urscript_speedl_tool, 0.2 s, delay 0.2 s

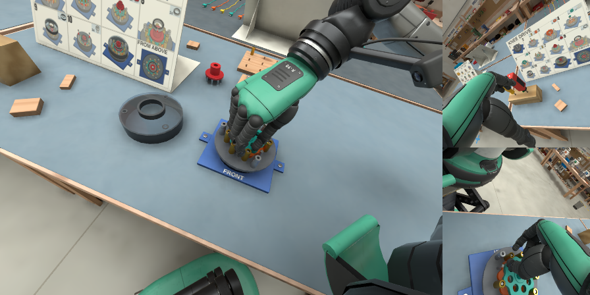R 84 213 160, -2 100 -8, -87 -6 -50, 8, tips 15 30 124, 15 63 126, 6 43 74, -10 41 64, -21 39 59. L -391 -28 147, -2 98 18, 7 18 -98, 96, tips 15 12 123, 21 -106 124, 4 -106 125, -13 -107 122, -28 -104 102. Base. Head -26 35. Camera 1086, 13 80 58, 99 -16 0

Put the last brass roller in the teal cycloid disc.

speedl(in_tool([-0.097, -0.080, -0.072, -0.01, -0.06, 0.43]), a=5) # right
rq_move(227) # right
set_thumb([0.000, -0.005, 0.000]) # right
set_index([0.001, 0.005, 0.000]) # right
set_middle([0.000, 0.000, 0.000]) # right
set_ring([0.000, -0.005, 0.004]) # right
set_little([0.000, 0.000, 0.000]) # right
speedl(in_tool([0.000, 0.000, 0.000, 0.00, 0.00, 0.00]), a=5) # left
rq_move(0) # left
set_thumb([0.000, 0.000, 0.000]) # left
set_index([0.000, 0.000, 0.000]) # left
set_middle([0.000, 0.000, 0.000]) # left
set_ring([0.000, 0.000, 0.000]) # left
set_little([0.000, 0.000, 0.000]) # left
set_base([0.000, 0.000, 0.00])
set_head([0.00, 0.00])
